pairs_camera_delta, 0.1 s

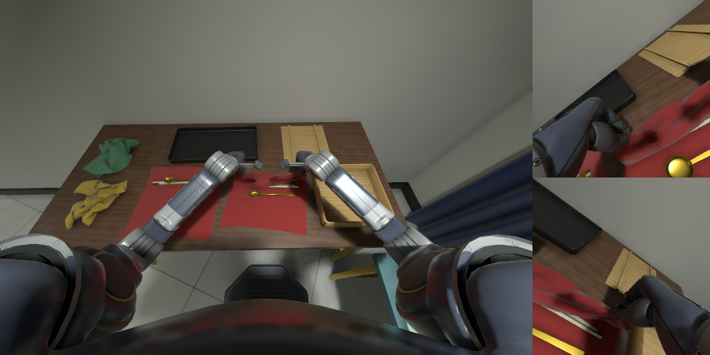R 130 -27 729, -6 50 86, 1 -86 51, 0, tips 14 41 126, 22 47 124, 4 49 126, -12 47 122, -28 48 109. L -100 -24 733, 6 50 86, 0 86 -50, 0, tips 14 -39 126, 22 -49 125, 4 -49 126, -13 -47 121, -27 -49 109. Base. Head 0 57. Camera 674, 0 -54 -84

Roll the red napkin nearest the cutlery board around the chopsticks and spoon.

R: position x=+0 y=-10 z=+9 rotation rx=-2.1 ry=+0.0 rz=+0.0 thumb thumb_x=+2 thumb_y=+16 thumb_z=-5 index index_x=-1 index_y=-5 index_z=-2 middle middle_x=+0 middle_y=-5 middle_z=-3 ring ring_x=+0 ring_y=+0 ring_z=+0 little little_x=+0 little_y=+0 little_z=+0 | L: position x=+0 y=-10 z=+8 rotation rx=-2.1 ry=+0.0 rz=+0.0 thumb thumb_x=+2 thumb_y=-15 thumb_z=-5 index index_x=-2 index_y=+8 index_z=-3 middle middle_x=+0 middle_y=+4 middle_z=-2 ring ring_x=+1 ring_y=+0 ring_z=+0 little little_x=+0 little_y=+0 little_z=+0 | base forward=+0 left=+0 turn_left=+0.0
